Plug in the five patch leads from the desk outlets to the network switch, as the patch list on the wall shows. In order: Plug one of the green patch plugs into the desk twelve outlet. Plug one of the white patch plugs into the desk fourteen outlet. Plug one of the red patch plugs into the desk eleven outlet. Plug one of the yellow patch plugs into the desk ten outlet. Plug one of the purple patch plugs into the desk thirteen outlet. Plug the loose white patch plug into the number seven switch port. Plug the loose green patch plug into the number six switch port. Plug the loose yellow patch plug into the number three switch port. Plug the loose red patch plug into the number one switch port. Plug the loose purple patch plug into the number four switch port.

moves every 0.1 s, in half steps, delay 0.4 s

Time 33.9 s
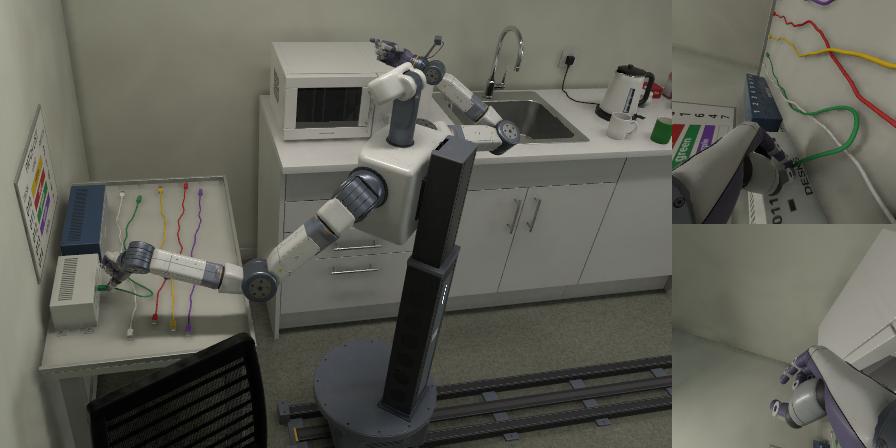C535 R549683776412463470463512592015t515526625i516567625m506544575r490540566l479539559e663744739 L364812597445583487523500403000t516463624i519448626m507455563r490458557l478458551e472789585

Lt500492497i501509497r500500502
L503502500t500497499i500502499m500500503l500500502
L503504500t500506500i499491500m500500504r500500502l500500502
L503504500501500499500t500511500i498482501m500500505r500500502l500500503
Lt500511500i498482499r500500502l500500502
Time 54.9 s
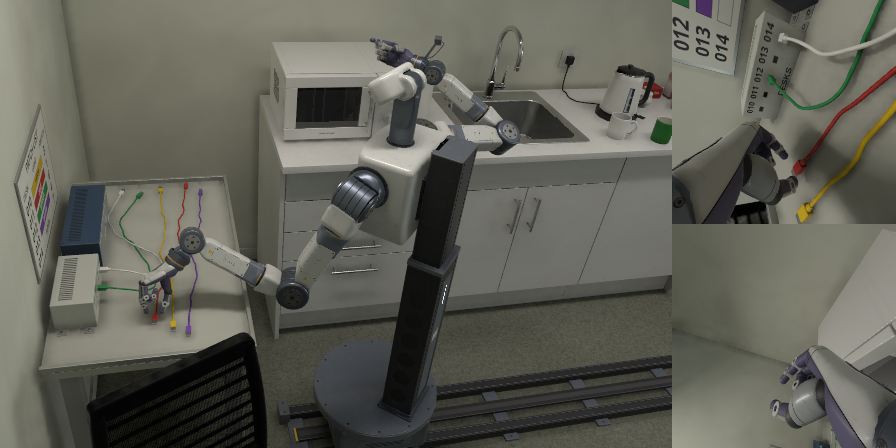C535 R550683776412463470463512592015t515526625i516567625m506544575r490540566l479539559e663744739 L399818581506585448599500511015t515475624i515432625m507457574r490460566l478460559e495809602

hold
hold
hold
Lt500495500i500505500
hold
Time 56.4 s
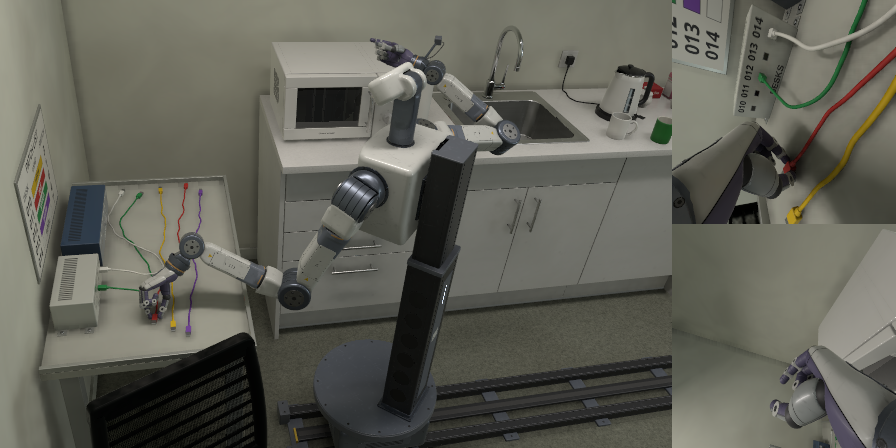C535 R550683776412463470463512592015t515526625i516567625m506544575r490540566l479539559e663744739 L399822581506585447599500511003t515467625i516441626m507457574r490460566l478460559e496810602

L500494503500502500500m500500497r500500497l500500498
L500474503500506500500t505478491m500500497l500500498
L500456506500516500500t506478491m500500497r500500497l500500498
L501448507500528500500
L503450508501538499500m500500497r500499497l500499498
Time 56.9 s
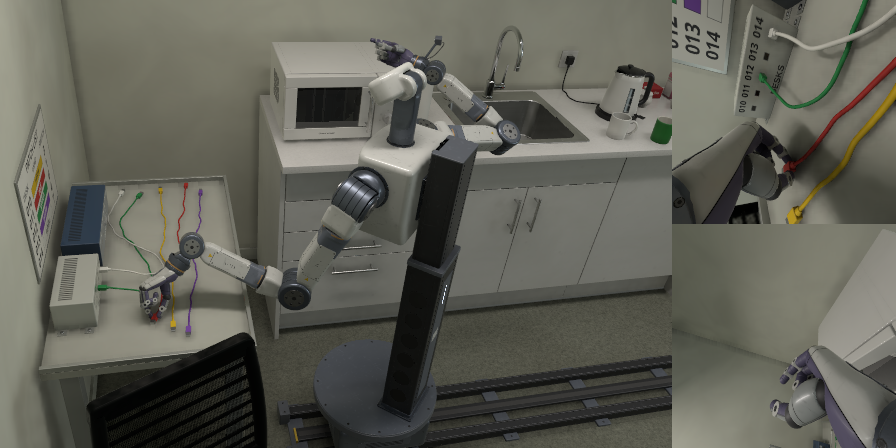C535 R550683776412463470463512592015t515526625i516567625m506544575r490540566l479539559e663744739 L399822581506585447599500511001t513465624i519443625m507456571r490460563l479460557e496809602

L501450507501542499500
L497450509503544500500t506478491m500500497r499499498l500499498
L493450507503542500500
L487452510503542500500
L480456511501542499500m500499499r500499499l500499499
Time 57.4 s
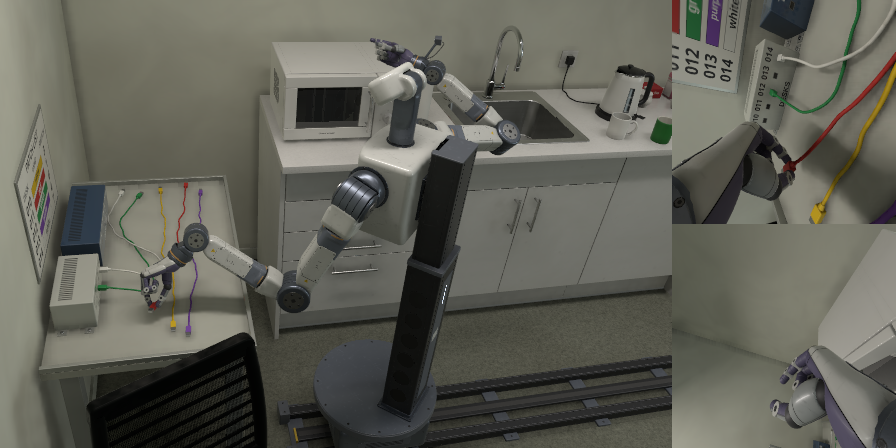C535 R550683776412463470463512592015t515526625i516567625m506544575r490540566l479539559e663744739 L399812582495585447600499490001t514465623i518442625m507456566r491459558l479460553e496809598

L472464512500542500500
L465472510503542500500e469476478
L459480510503542500500e466476480
L456486513503540500500
L455492512501542501500
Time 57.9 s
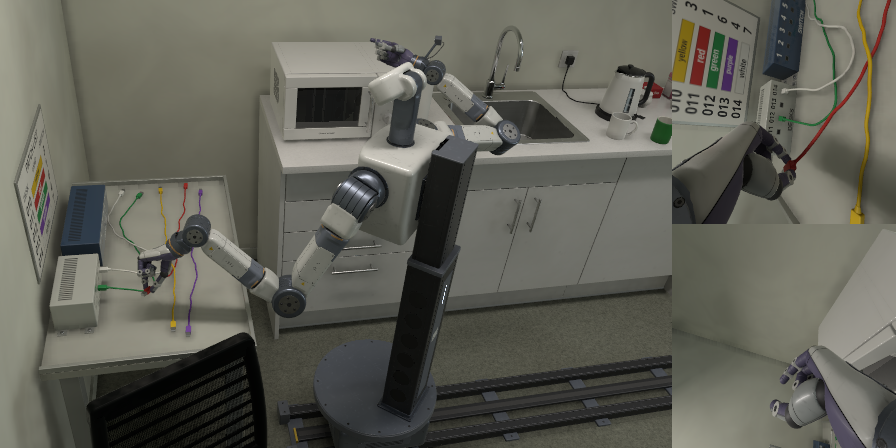C535 R550683776412463470463512592015t515526625i516567625m506544575r490540566l479539559e663744739 L396801585479585453591500458001t516465624i518442625m507456563r490459557l478459552e492806590

L453500510503542500500t505478492r500499499
L455510503503542500500
L456522502501542499500
L463530497501542501500
L470536496501542501500
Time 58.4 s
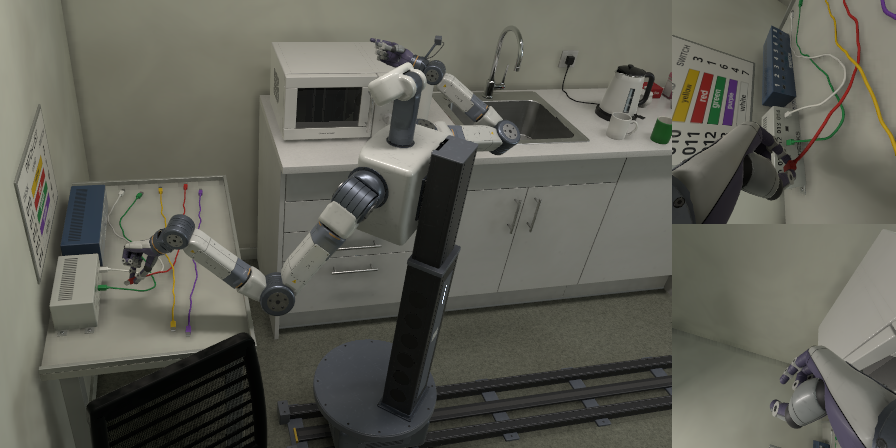C535 R550683776412463470463512592015t515526625i516567625m506544575r490540566l479539559e663744739 L384796589462586465567500426001t516465624i518442625m507455563r490458556l478458551e484799584

L473544493501540501500
L472550492501532499500
L472548492501522499500
L472536492
L477520495
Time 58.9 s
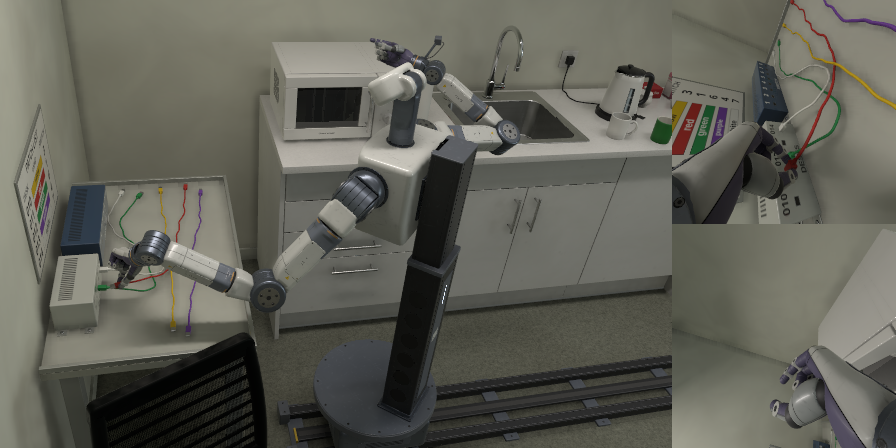C535 R550683776412463470463512592015t515526625i516567625m506544575r490540566l479539559e663744739 L374803589453586482537501407002t519465624i518442625m507455563r490457556l478458551e477792579

hold
hold
L501498499499500501500t501478491
hold
L500500500
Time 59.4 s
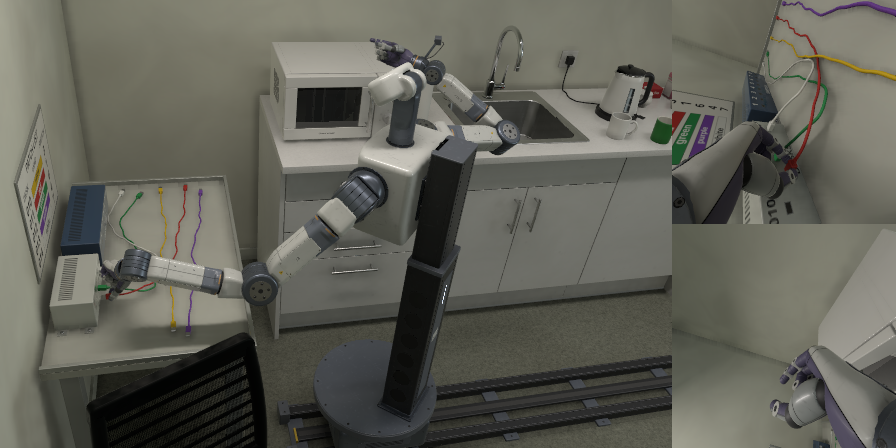C535 R549683776412463470463512592015t515526625i516567625m506544575r490540566l479539559e663744739 L368812588451587489524501403002t519465624i518442625m507455563r490457556l478458551e472787578

hold
hold
L499500499500504500500
L497500497500508503500
L496498496499512504500
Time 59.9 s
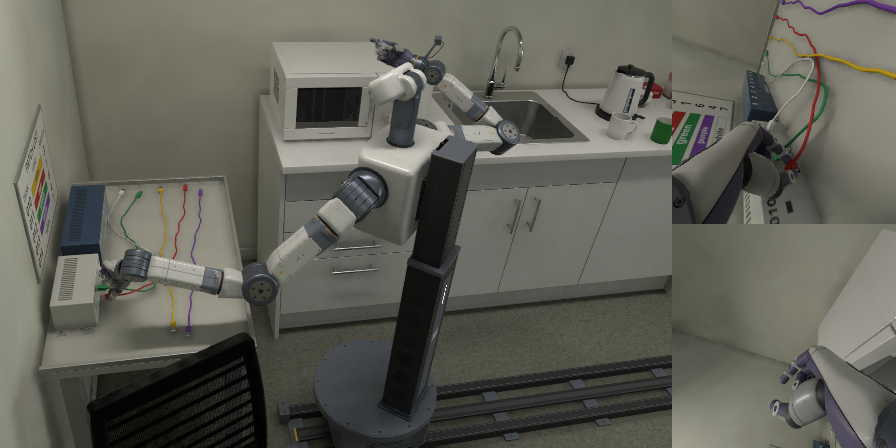C535 R550683776412463470463512592015t515526625i516567625m506544575r490540566l479539559e663744739 L368812588451586489524501403002t518465624i518442625m507455563r490457556l478458551e472787578

L496498496499512504500
L496498499500510503500
hold
hold
hold
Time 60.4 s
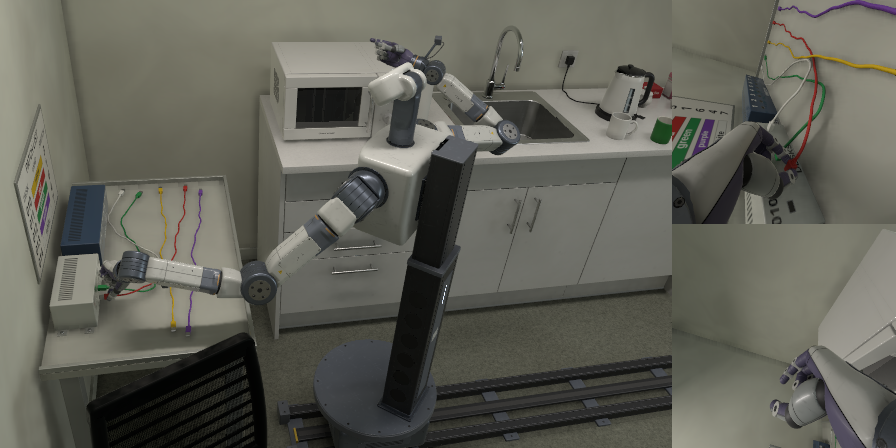C535 R550683776412463470463512592015t515526625i516567625m506544575r490540566l479539559e663744739 L367811587449585491519501402002t518465624i518442625m507455563r490457556l478458551e471785578

hold
L501500499497500500500
L500500497496502501500
L497500497
L496500499
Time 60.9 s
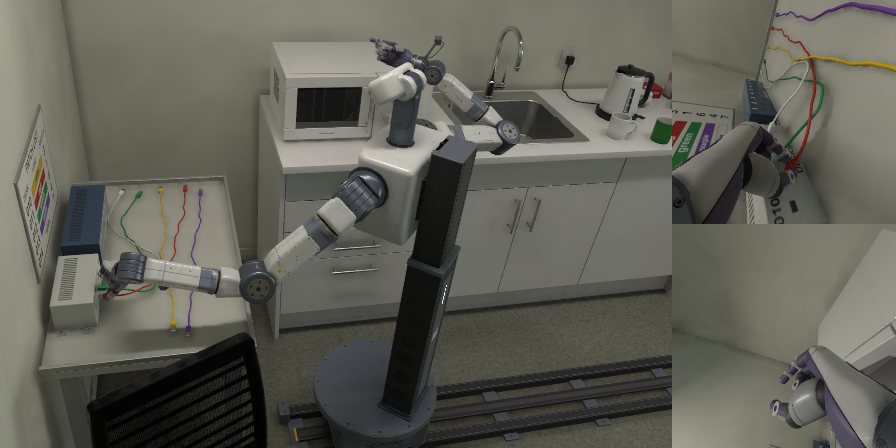C535 R550683776412463470463512592015t515526625i516567625m506544575r490540566l479539559e663744739 L366811587448585493515501401002t518465624i518442625m507455563r490457556l478458551e470784578

L494500500t500478491
L493500499
L493500496
L493500496
L491500497
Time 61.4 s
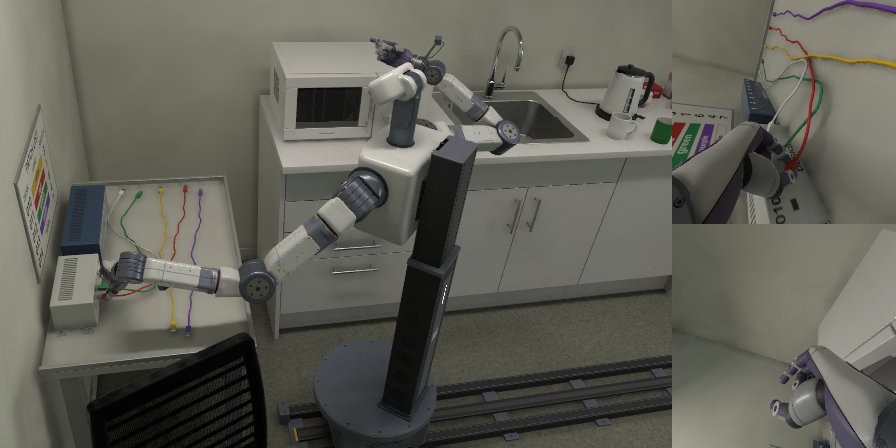C535 R550683776412463470463512592015t515526625i516567625m506544575r490540566l479539559e663744739 L366811587447584492515500401002t518465624i518442625m507455563r490457556l478458551e470784578

L489500494
L487500493
L487502493
L501502501
hold
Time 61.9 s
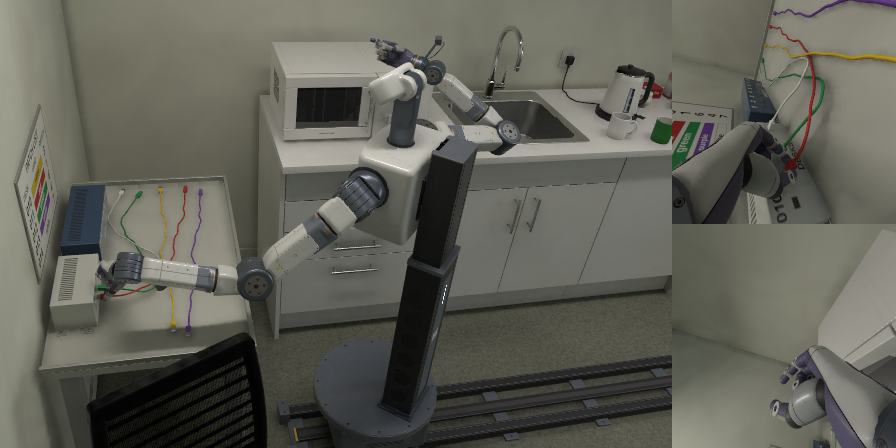C535 R550683776412463470463512592015t515526625i516567625m506544575r490540566l479539559e663744739 L365811586447585492515500401001t518465624i518442625m507455563r490457556l478458551e469782578

hold
hold
hold
hold
hold
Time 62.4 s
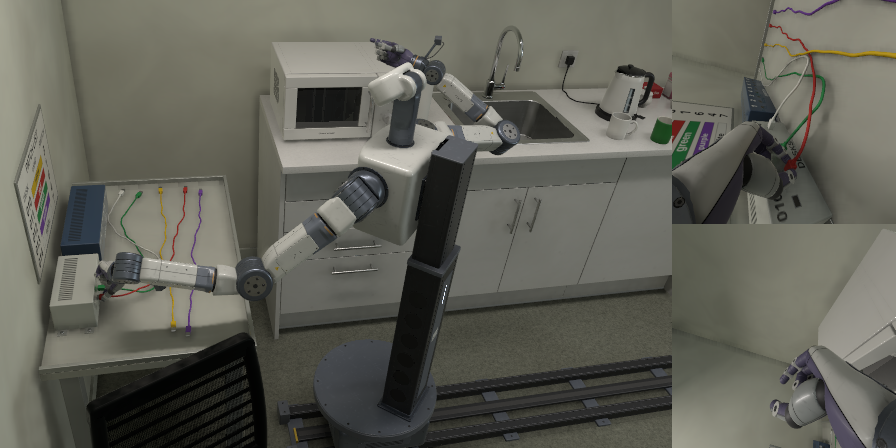C535 R549683776412463470463512592015t515526625i516567625m506544575r490540566l479539559e663744739 L364811586447584492515500401001t518465624i518442625m507455563r490457556l478458551e468782578

hold
Lt500484494i501518493
Lt500494498i500506498
Lt500501500i500499500
L499500499t500503500i501497500
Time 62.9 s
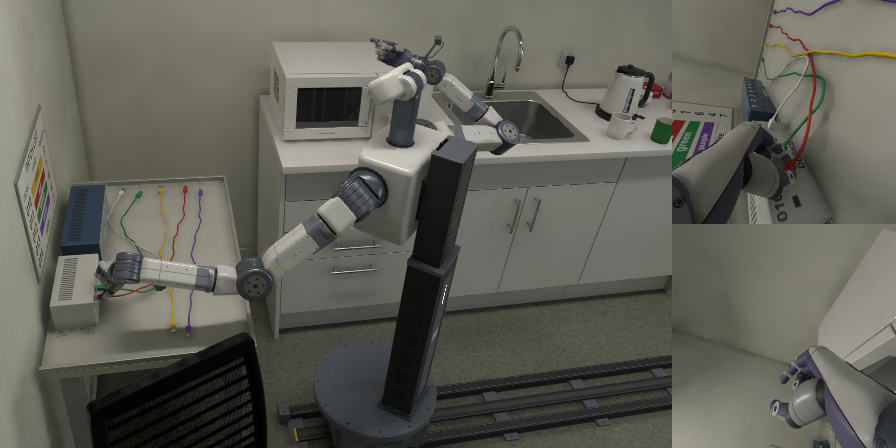C535 R550683776412463470463512592015t515526625i516567625m506544575r490540566l479539559e663744739 L364811586447584492515500401001t517465624i518442625m507455563r490457556l478458551e468782578

Lt500505500i501495500
Lt499506500i500495500m500501505r500502504l501502502
Li499496500m500502507r500501504l500501502
Lt498502501i498498500m500501509r500502507l501502505
L501500501500498500500l500501503
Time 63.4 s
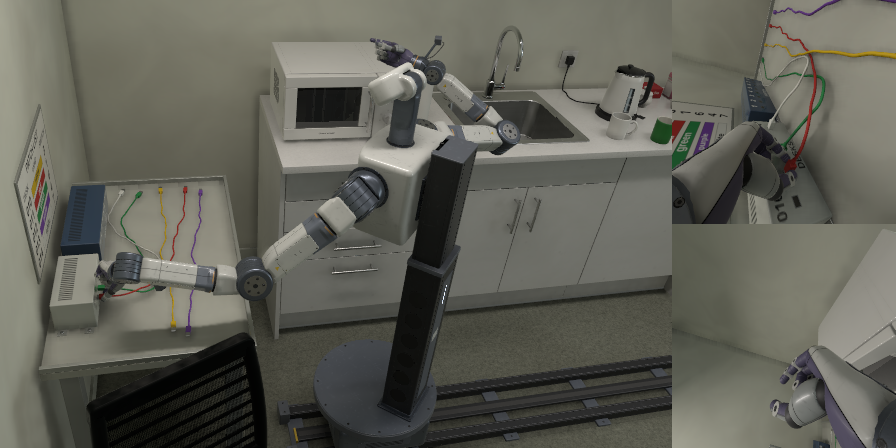C535 R550683776412463470463512592015t515526625i516567625m506544575r490540566l479539559e663744739 L364811586447584492515500401005t517467624i517439626m507455563r490457556l478458551e468782578

L509502503500490500500m500500502r500500504
L516506507500484500500m499500502r500500502l501501503
L521506510500486500500r500500502l501501503
L521506510r500500502
L514504506m500499501r500500502
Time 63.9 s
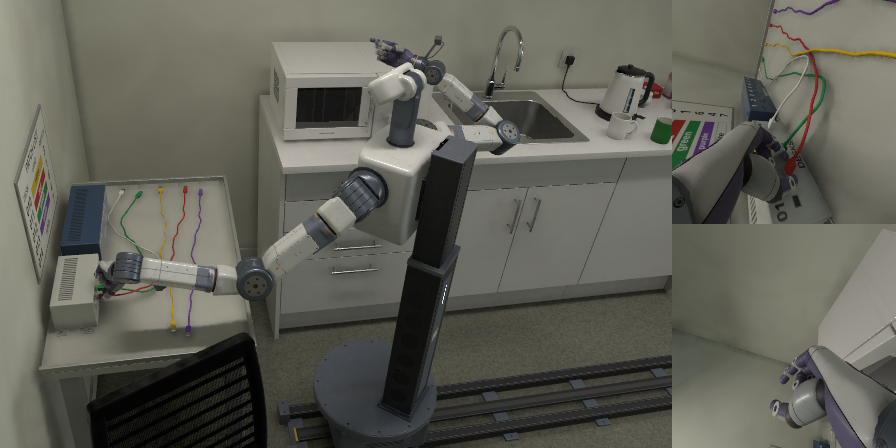C535 R550683776412463470463512592015t515526625i516567625m506544575r490540566l479539559e663744739 L364811586447584491516500401012t515473625i516434626m507457572r490460563l478460556e468782578

Ll500499501
hold
hold
Lt500493500i500505500
hold
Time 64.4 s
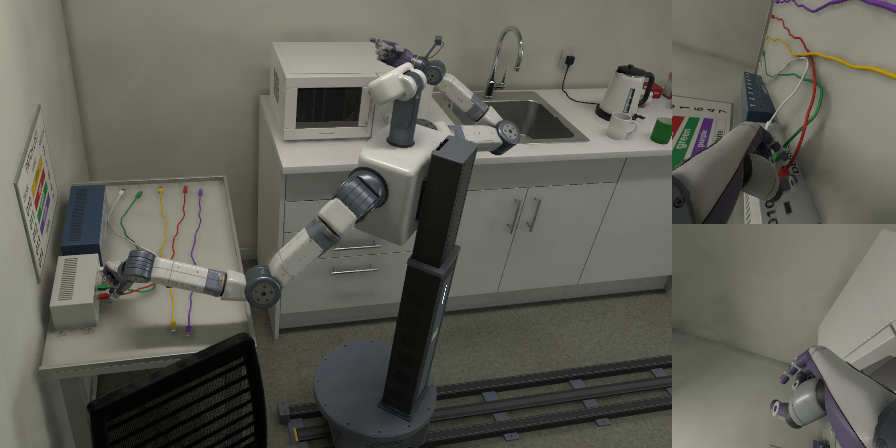C535 R550683776412463470463512592015t515526625i516567625m506544575r490540566l479539559e663744739 L368812588448584487523499403012t515472625i516434626m506457574r490460566l479461559e474788578

Lt500493500i500506500
Lt500494500i500506500
Lt500494500i501506500
Lt500494500i501506500
Lt500494499i501506499
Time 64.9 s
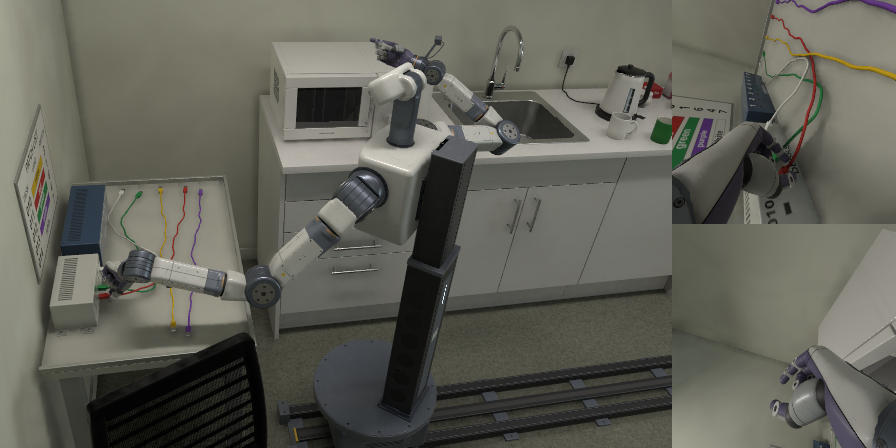C535 R550683776412463470463512592015t515526625i516567625m506544575r490540566l479539559e663744739 L368813588448584487523499403004t515467625i516438626m506456574r490460566l479461559e474788578

Lt500492498i501507498r500500499
Lt501484495i502515495m500500497r500500497l500500498
Lt502477491i504521491
L499500499t502476490i504523490m500500497r500500497l501500497
L494500497t502475490i504523490m500500497r500500497
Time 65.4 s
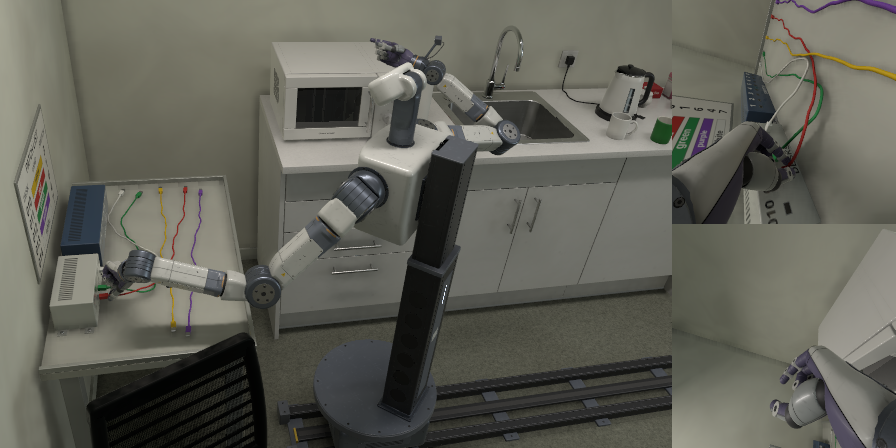C535 R550683776412463470463512592015t515526625i516567625m506544575r490540566l479539559e663744739 L369812588448584487523499403000t515462626i516443626m506456574r490460566l479461559e474788578

L490498496t502475489m500500497l501499498
L484498493500500500500t502474489i504524489m500500497r500500497l500500498
L479498490m500500497r500500497l500500498
L476500490m500500497l500500498
L473500490m500500497r500499497l500499498
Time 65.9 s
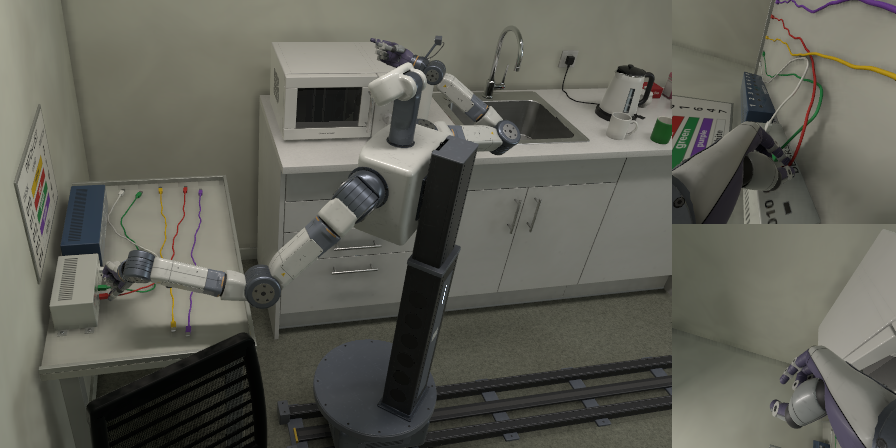C535 R550683776412463470463512592015t515526625i516567625m506544575r490540566l479539559e663744739 L368813588448585487523500403000t516460625i517445626m506456570r490460562l479461556e474788578

L474502492
L477498492m500499497l500499498
Lr499499498
L483498494
L491498497
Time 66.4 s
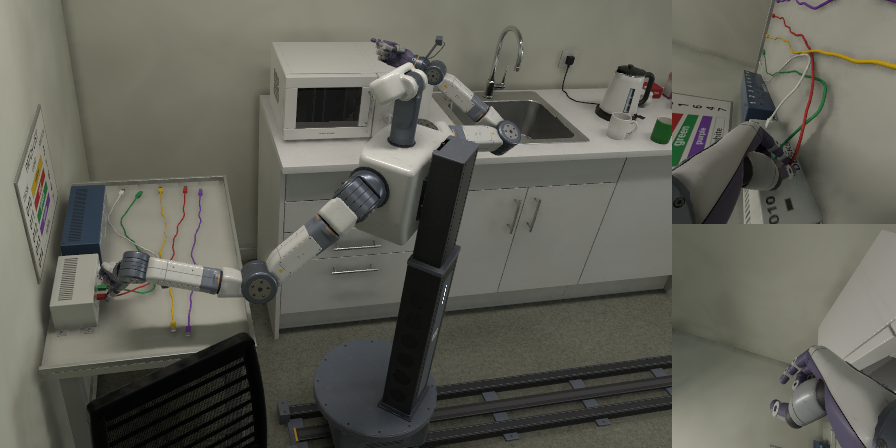C535 R550683776412463470463512592015t515526625i516567625m506544575r490540566l479539559e663744739 L366813587449585488523499403000t518460625i518445626m506456565r491459558l479460553e471785578

L500498500
L507496501
L509496503
hold
Lt500482493i502518493r500498499l500499499
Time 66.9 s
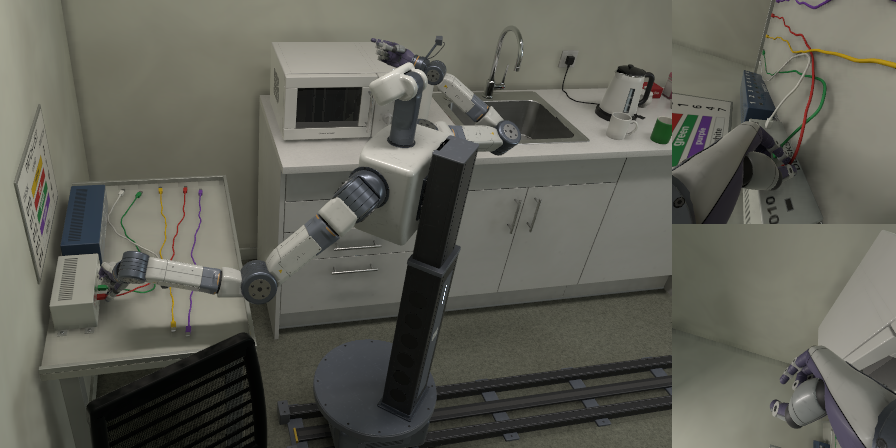C535 R550683776412463470463512592015t515526625i516567625m506544575r490540566l479539559e663744739 L366813587449585488523499403000t519460625i518445626m506455563r490458556l478459551e471785578

Lt501480492i503520492
Lt502478490i504522490
Lt501481492i503519492
Lt501489495i502511495m500500502r500501502l500501501
L501496501t500503499i500498499m500500504r500502506l501502505
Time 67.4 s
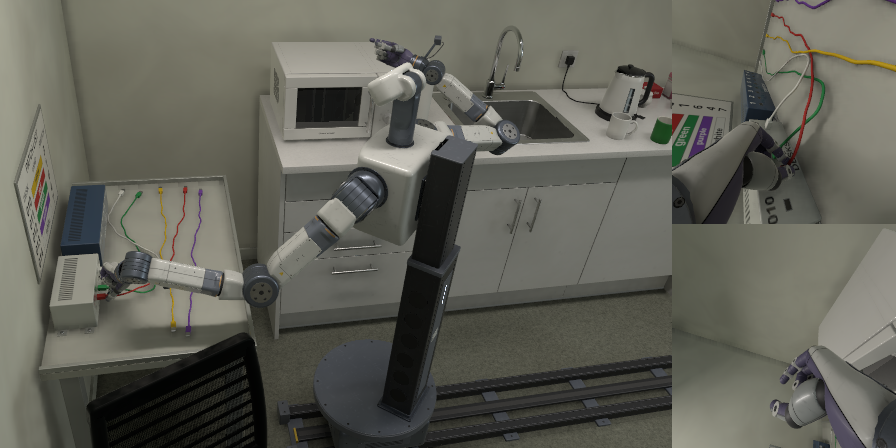C535 R549683776412463470463512592015t515526625i516567625m506544575r490540566l479539559e663744739 L367813587448585487523499403000t516459625i516445626m506455563r490457556l478458551e473787578

Lt499513500i499488500m500503508r500501507l501502506
Lt500514500i499487500m500501509r500502508l501502507
Lt499513500i499488500
Lt500505500i500495500
Li500499500m500500502r500500502l500500501
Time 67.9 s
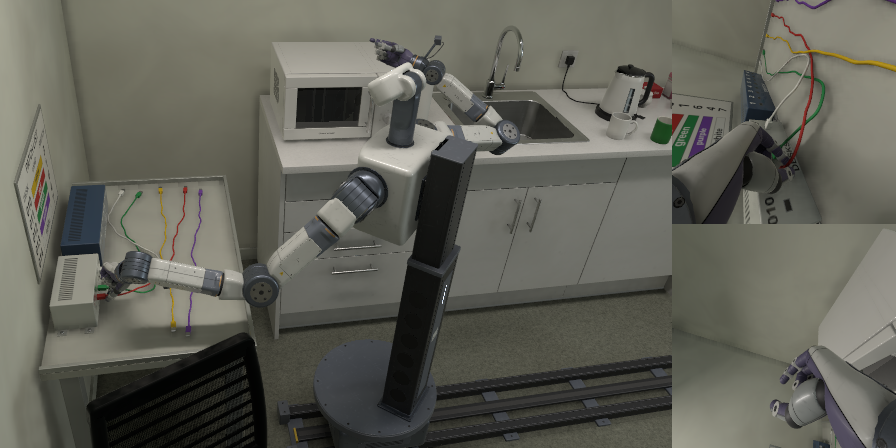C535 R549683776412463470463512592015t515526625i516567625m506544575r490540566l479539559e663744739 L367813587448585487523500403000t516461624i516444626m506455565r490458557l478459552e473787578

Lm500500501r500500501l500500501
hold
L501496501
L506480503
L511460503500498500500
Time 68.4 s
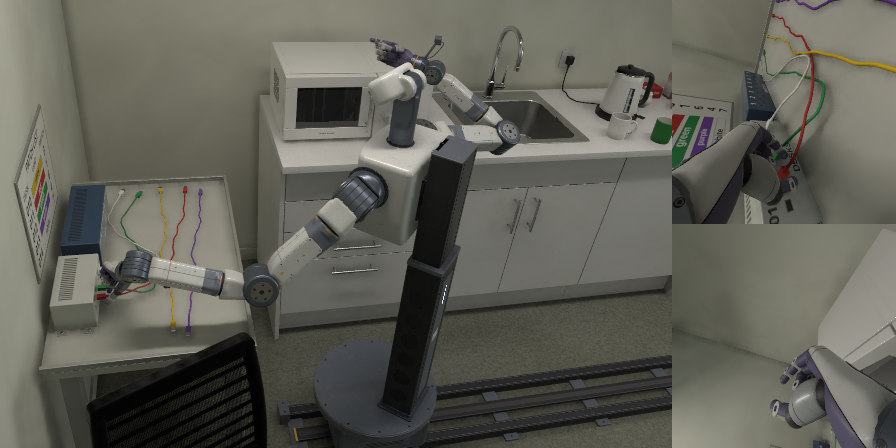C535 R549683776412463470463512592015t515526625i516567625m506544575r490540566l479539559e663744739 L367812587448585487523500403016t515475625i515431625m506456574r490460566l479461559e473787578

L518446504500488500500
L524444507501478499500
L530448510501468499500
L531454508500462500500e520526511
L537462505500460500500
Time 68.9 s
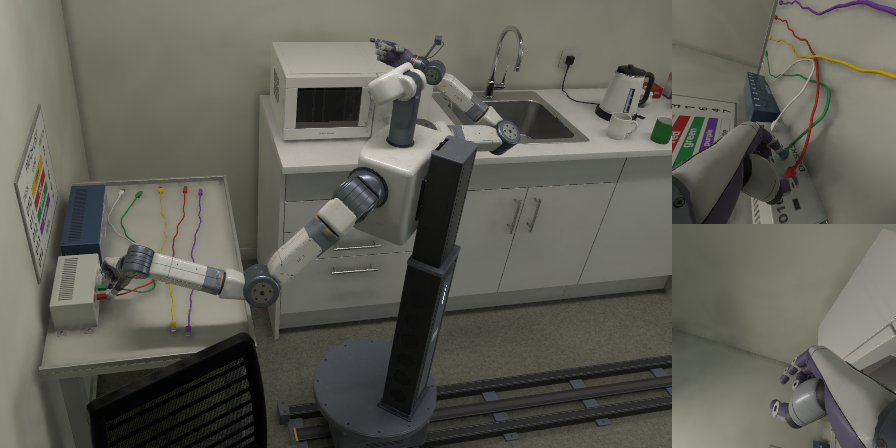C535 R549683776412463470463512592015t515526625i516567625m506544575r490540566l479539559e663744739 L369807587448584487524499403016t515475625i515431625m506456574r490460566l479461560e473787577

L544472501500460500500
L548486494500460500500
L549496490500460500500
L551506488501458499500
L549510487501458499500
